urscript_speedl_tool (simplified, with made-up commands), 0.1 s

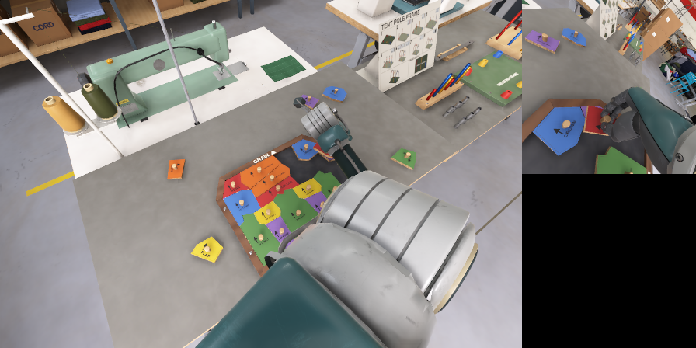R 224 617 475, 0 100 2, 83 -1 55, 3, tips 15 37 124, 25 57 126, 6 52 124, -11 43 56, -22 42 51. Base. Head -44 59. Camera 697, 0 86 51, 100 0 0

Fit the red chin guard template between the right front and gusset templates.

speedl(in_tool([-0.053, -0.053, 0.042, 0.00, 0.01, 0.38]), a=5)
rq_move(255)
set_thumb([0.000, 0.000, 0.000])
set_index([0.000, 0.000, 0.000])
set_middle([0.000, 0.000, 0.000])
set_ring([0.000, 0.000, 0.000])
set_little([0.000, 0.000, 0.000])
set_base([0.000, 0.000, 0.00])
set_head([0.00, 0.00])
